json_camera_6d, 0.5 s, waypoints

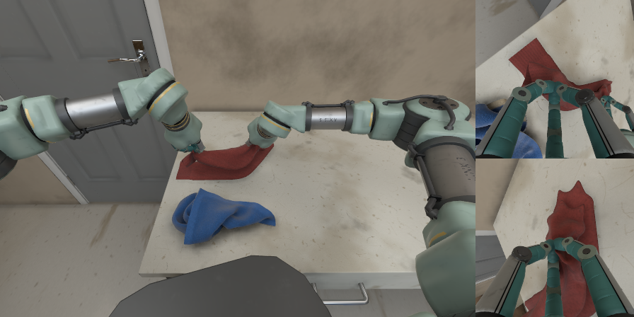R 60 -69 704, -14 9 99, 15 99 -7, 0, tips 0 -6 147, 8 1 147, -7 1 147. L -129 -34 590, 4 34 94, 6 -94 34, 0, tips 0 4 148, 6 -3 146, -6 -4 148. Base. Head -15 42. Camera 1271, 0 -74 -67
{"right": {"position": [0.060, -0.069, 0.704], "rotation": [0.979, -0.139, 0.150, 0.151, 0.986, -0.073], "gripper": 0.000, "thumb": [0.000, -0.006, 0.147], "index": [0.008, 0.001, 0.147], "middle": [-0.007, 0.001, 0.147]}, "left": {"position": [-0.129, -0.034, 0.590], "rotation": [-0.997, -0.045, 0.057, 0.062, -0.940, 0.337], "gripper": 0.000, "thumb": [0.000, 0.004, 0.148], "index": [0.006, -0.003, 0.146], "middle": [-0.006, -0.004, 0.148]}, "base": [0.000, 0.000, 0.000], "head": [-0.262, 0.733]}

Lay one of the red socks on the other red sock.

{"right": {"position": [0.052, -0.054, 0.700], "rotation": [0.981, -0.125, 0.148, 0.139, 0.987, -0.083], "gripper": 0.042, "thumb": [0.000, 0.024, 0.126], "index": [-0.027, -0.015, 0.116], "middle": [0.028, -0.016, 0.115]}, "left": {"position": [-0.141, -0.011, 0.591], "rotation": [-0.997, -0.045, 0.057, 0.061, -0.941, 0.333], "gripper": 0.043, "thumb": [0.000, -0.026, 0.126], "index": [-0.025, 0.015, 0.117], "middle": [0.028, 0.017, 0.115]}, "base": [0.000, 0.000, 0.001], "head": [-0.249, 0.730]}
